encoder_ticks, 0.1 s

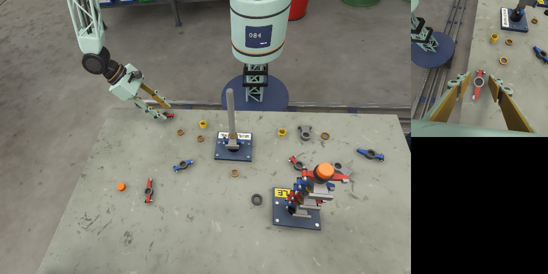R joints 49 59 101 28 46 19, 547 -420 46, 2 50 -87, 100 -3 0, 58. Torso joints 162. Camera 1156 -19 837, -51 -19 -84, -14 98 -14
2606,2720,3201,2368,2575,2259,58,162

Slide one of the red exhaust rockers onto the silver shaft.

2606,2731,3198,2372,2567,2253,58,162
